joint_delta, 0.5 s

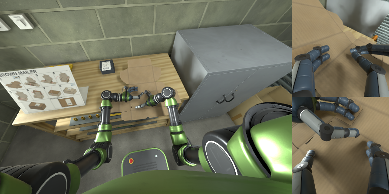R joints -1 -1 117 57 -105 53, 510 -61 19, 54 44 -72, 67 -74 5, 126, tips 0 -75 145, 12 74 147, -12 74 146. L joints -5 11 88 84 -96 27, 581 -38 47, 48 -83 -29, -83 -54 17, 55, tips 0 37 146, 12 -36 147, -12 -34 147. Torso joints 521. Base. Head -10 57. Camera 100 -12 694, 54 -9 -84, -17 -99 0

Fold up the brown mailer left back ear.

R501499490502504499491t500505502i500500500m500489504 L558452620485427515499t500500500i500500500m500499500 B500500500
